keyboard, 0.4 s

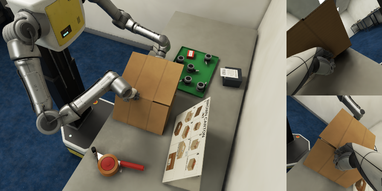R -96 1021 699, -9 98 -20, 40 22 89, 22, tips 25 79 111, 26 116 133, 4 117 137, -13 119 130. L 42 1146 1012, -19 89 -42, 36 46 81, 25, tips 26 -80 110, 26 -124 130, 7 -118 135, -12 -121 129. Base. Camera 1992, -1 80 60, 100 1 0

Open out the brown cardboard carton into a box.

R> a1 r3 s4 i3 l1 z5 index 1 2 -1 L> r22 s2 z9 middle -2 -9 -3
